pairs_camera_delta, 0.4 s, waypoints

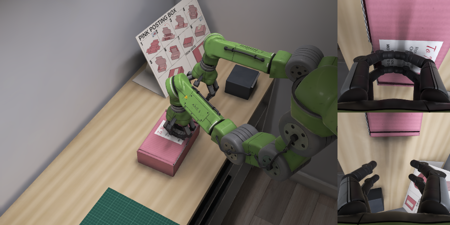R 114 -80 1610, -18 59 79, -87 -47 15, 73, tips 19 -45 146, 18 45 146, -18 45 146, -18 -45 146. L 42 83 1575, 4 68 73, -89 -32 33, 0, tips 18 5 128, 18 -5 129, -18 -5 129, -18 5 129. Base. Camera 1287, 0 -67 -74

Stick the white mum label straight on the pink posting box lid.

R: position x=-1 y=+0 z=+1 rotation rx=-0.1 ry=+0.1 rz=-0.1 grip=+1 thumb thumb_x=+0 thumb_y=+0 thumb_z=+0 index index_x=+0 index_y=+0 index_z=+0 middle middle_x=+0 middle_y=+0 middle_z=+0 ring ring_x=+0 ring_y=+0 ring_z=+0 | L: position x=-40 y=-10 z=+17 rotation rx=-0.4 ry=+0.1 rz=-0.2 grip=+1 thumb thumb_x=+0 thumb_y=-15 thumb_z=-12 index index_x=+0 index_y=+25 index_z=-21 middle middle_x=+0 middle_y=+26 middle_z=-21 ring ring_x=+0 ring_y=-24 ring_z=-20 | base forward=+0 left=+0 turn_left=+0.0
